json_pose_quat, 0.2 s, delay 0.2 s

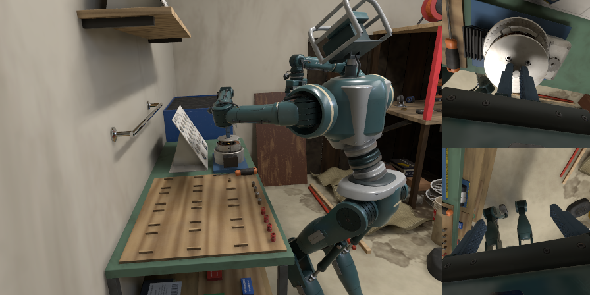R 388 -154 287, 0 0 -100, 0 -100 0, 110. L 556 162 155, -1 0 -100, 82 -58 -1, 13. Base. Camera -531 1033 536, 76 -58 -30, -62 -79 -5
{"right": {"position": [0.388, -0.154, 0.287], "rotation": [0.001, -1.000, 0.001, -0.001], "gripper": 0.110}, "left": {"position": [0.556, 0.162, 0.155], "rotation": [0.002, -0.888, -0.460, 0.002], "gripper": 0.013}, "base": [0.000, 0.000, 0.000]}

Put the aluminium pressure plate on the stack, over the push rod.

{"left": {"position": [0.556, 0.163, 0.153], "gripper": 0.007}}
